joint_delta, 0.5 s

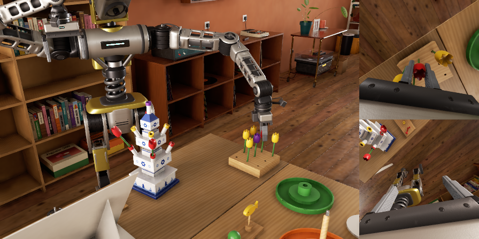R joints 129 59 -81 131 -45 106 -99, 240 -200 1237, 0 0 -100, 0 -100 0, 110. L joints 81 64 -111 66 93 -60 73, 454 520 869, 3 8 -100, 94 -34 0, 25. Torso joints 487. Base. Camera 1525 -210 1505, -87 29 -40, 33 94 -3

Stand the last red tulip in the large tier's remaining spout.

R501500500499501501500500 L567536506550482433511475
